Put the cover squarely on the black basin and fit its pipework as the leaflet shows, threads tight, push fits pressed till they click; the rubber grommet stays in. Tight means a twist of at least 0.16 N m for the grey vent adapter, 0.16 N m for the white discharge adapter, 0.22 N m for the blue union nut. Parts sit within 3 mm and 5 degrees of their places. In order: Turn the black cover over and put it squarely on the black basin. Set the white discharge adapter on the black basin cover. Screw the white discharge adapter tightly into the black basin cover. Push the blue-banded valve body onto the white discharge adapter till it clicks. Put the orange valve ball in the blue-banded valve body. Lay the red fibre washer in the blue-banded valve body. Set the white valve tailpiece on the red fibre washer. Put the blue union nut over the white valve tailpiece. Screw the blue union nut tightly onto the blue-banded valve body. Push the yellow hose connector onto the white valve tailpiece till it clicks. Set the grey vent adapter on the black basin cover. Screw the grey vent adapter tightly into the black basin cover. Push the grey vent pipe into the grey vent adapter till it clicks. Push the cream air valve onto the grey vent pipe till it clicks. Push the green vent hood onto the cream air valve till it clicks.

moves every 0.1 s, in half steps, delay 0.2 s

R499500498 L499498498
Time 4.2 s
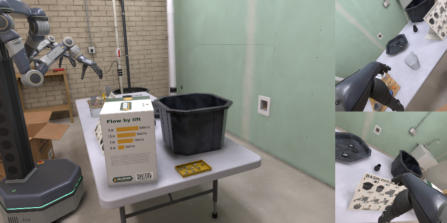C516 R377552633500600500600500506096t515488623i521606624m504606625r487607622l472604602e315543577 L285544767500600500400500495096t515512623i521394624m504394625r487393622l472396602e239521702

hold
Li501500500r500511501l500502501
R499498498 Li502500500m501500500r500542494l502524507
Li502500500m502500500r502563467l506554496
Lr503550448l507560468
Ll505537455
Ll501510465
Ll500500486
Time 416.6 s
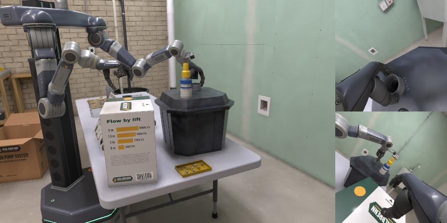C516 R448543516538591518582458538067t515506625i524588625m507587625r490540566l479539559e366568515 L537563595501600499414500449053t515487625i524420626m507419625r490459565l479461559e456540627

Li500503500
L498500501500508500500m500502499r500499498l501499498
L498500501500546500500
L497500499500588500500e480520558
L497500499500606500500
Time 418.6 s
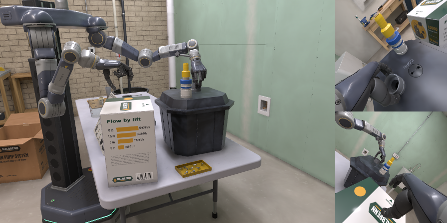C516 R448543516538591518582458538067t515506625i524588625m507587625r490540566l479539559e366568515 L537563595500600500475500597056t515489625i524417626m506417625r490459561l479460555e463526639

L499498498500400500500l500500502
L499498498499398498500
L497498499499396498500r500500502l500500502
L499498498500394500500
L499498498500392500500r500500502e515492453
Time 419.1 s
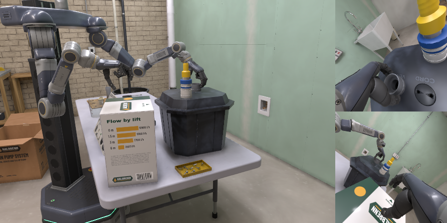C516 R448543516538591518582458538067t515506625i524588625m507587625r490540566l479539559e366568515 L537563595500600500409500542059t515490625i524416626m506416625r490459563l479460557e452541643

L499498498500390500500r500501501l500501501
L497498499503404501500t500495500i500506500m500506500r500501502l500501501
L497498499503446501500t500489500i500511500m500511500
Lt500499500i500501500m500501500
Lt500499500i499499500m500500499r500500498l501500499
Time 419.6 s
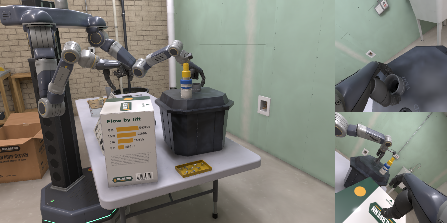C516 R448543516538591518582458538067t515506625i524588625m507587625r490540566l479539559e366568515 L537563594501600500412500452054t515488625i524419626m506419625r490460566l478461559e455540630

L496500500500500500500t500498499m500499499r500500497l501500498
Lt500496500i500503500m500503500l501500497
Lt500496499r500500497
L498498501501514502500l500499498
L498498501499554503500r500499498
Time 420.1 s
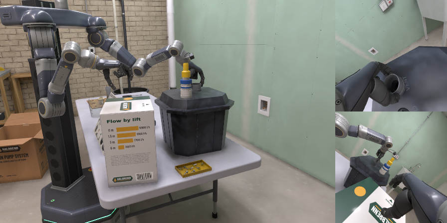C516 R448543516538591518582458538067t515506625i524588625m507587625r490540566l479539559e366568516 L537563595501600500414501449052t515487625i524419626m507419625r490460563l479461557e456539628

L497500499498592501500e479522561
L497500499499608498500
L497498499500608500500
L497498499498606501500
L497500499498606501500
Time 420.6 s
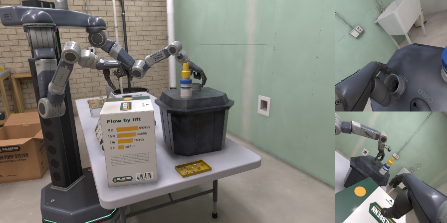C516 R448543517538591518582458538067t515506625i524588625m507587625r490540566l479539559e366568515 L537563595500600500401500516052t515486624i524420626m507420625r490459561l479460555e452543639

L498498501500604500500
L498498501500602500500
L497498499498590501500
L496498500498576501500
L496498500500568500500
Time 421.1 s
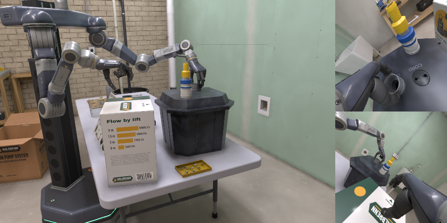C516 R448543516538591517582458538067t515506625i524588625m507587625r490540566l479539559e366568515 L537563595500600500458499591052t516487624i524420626m506420625r490459561l479460555e458534643

L496498500499544498500t500499500i500501500m500501500
Lt500501500i500499500m500499500
L497498502502480499500t500502500i500498500m500498500
L498498501503450501500t500503500i500496500m500497500
L497500499500434500500m500497500e463560538
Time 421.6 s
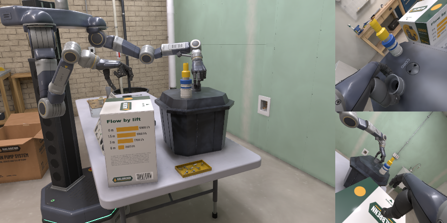C516 R448543516538591518582458538067t515506625i524588625m507587625r490540566l479539559e366568515 L537563595500600500495500600053t515488624i524419626m506419625r490459561l479460555e466520636

L497498499499422498500t500502500r500500501l500500501
L497498499500408500500r500500502l500500502
L497498499500400500500r500501503
L496498498500396500500r500501503l500500502
L498498497500394500500
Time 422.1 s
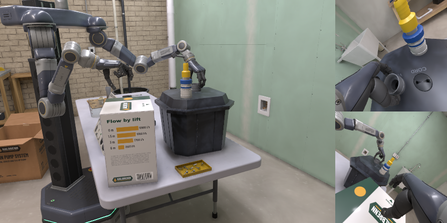C516 R448543517538591518582458538067t515506625i524588625m507587625r490540566l479539559e366568515 L537563595500600500429499571059t515490624i524416626m506416625r491459563l479460556e455536645

L499498498500394500500r500500502
L499498498500392500500l500501501
L499498498500390500500l500501502e529478437
L498498501502410499500t500492501i500506500m500508500
L498498501503454501500t500489501i500511500m500511500
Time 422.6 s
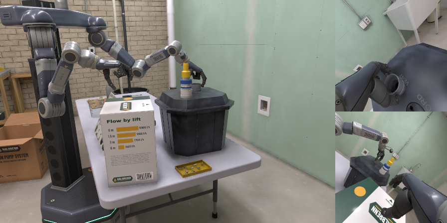C516 R448543516538591517582458538067t515506625i524588625m507587625r490540566l479539559e366568515 L537563594500600499403500478060t515491624i524416626m506416625r491460566l478460559e453542637

Lt500499500i500503500m500501500
Lt500497499i499498499m500500499r499500499l501500499
Li499497499r500500497l501500497
Lt500494499i499500499m500503499r500500497
Lt500495500i500502500r500500497l500500497
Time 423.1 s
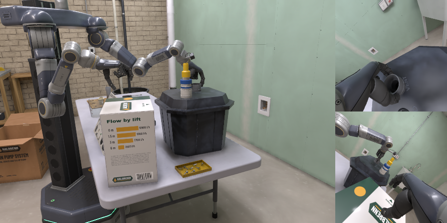C516 R448543516538591518582458538067t515506625i524588625m507587625r490540566l479539559e366568515 L537563595500600500414500449053t515487624i524419625m507419625r490460566l479461559e457538629

L498498501500520500500r500499498
L498498501500562500500r500499498l500499498
L498498501500596500500
L498498501497606499500e479512561
L497498499497606499500
